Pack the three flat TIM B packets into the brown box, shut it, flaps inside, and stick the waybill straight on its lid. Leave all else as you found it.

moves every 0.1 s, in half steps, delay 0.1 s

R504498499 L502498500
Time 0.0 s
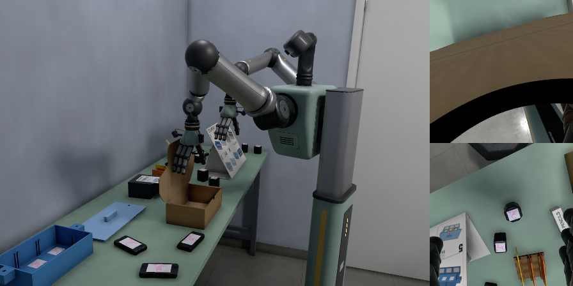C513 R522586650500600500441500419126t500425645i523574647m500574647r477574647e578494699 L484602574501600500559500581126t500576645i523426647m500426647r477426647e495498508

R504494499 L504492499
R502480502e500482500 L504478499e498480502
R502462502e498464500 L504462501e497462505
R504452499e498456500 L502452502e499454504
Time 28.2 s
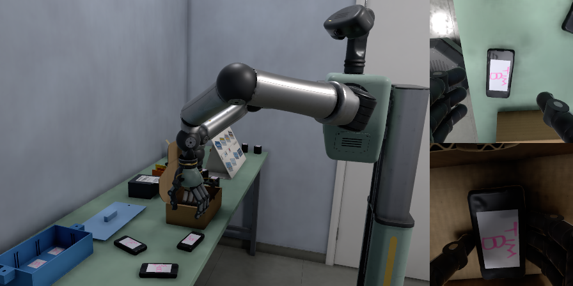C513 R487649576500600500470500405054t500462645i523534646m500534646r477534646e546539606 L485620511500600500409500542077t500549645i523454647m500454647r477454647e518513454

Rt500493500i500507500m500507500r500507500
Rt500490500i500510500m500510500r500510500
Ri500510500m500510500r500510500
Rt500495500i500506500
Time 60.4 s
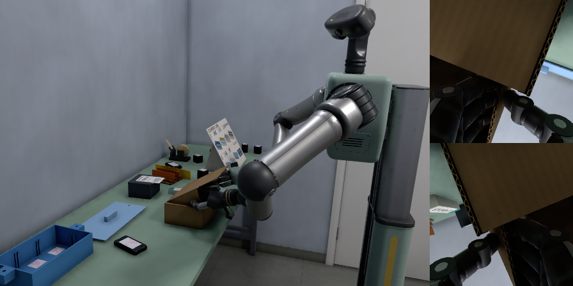C513 R504629597405532501489471405000t500491644i523504645m500506646r477509647e591570661 L489629548420532552457530415000t500509644i523496646m500494647r477492647e531571446

R500500500
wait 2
R502498500t500509497i500492496r500492497 L504500499t500489495m500507497r500509496
R504498499t500504499i500496499m500497499r500496499 Lt500495498i500505498m500503499r500504499
R506498499t500500499i500501500m500501500r500501500 L506500499t500501500i500499500m500499500r500499500
R506496497t500500499 L508498499
R506496497t500499500 Li500499500m500499500
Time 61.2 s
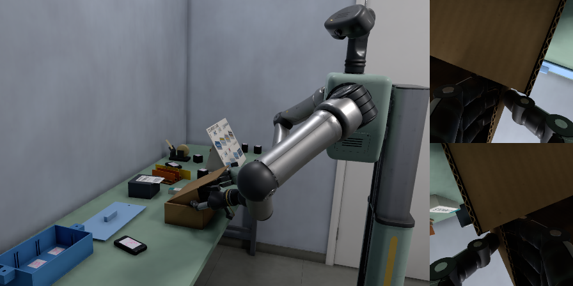C513 R504629597405533501489471405001t500489644i523505645m500507646r477510647e591570661 L490629548420532552457530415000t500511644i523495646m500493647r477491647e532571446

Ri500501500m500501500r500501500 L506498499t500500499i500499500m500499500r500499500
R506496497t500499500i500502500m500502500r500502500 L506496499t500501500i500498500m500498500r500498500
R508496497t500495500i500508501m500507500r500506500 L508496499t500505500i500493500m500493500r500494500
R514494496t500489500i500512501m500511500r500509500 L512494496t500511500i500488500m500490500r500492499
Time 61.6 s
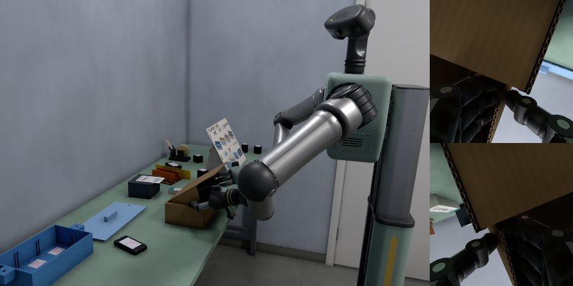C513 R505628597406533501489471405004t500487644i523506645m500509646r477511647e591570661 L491629548421532552457530415004t500512644i523493646m500491647r477489647e532571445

R521490493t500487500i500512501m500510500r500508500e519514503 L519490493t500514500i500488501m500490500r500491500
R540480486t500488500e537528502 L539480488t500513500m500493500r500494500
R556472485502498502500t500495500m500504500e550528508 L554474482498502500500t500507500i500495500e520510475
R554470498508484497500t500501500i500502500e552482534 L546472471492514499500t500499500e523480442
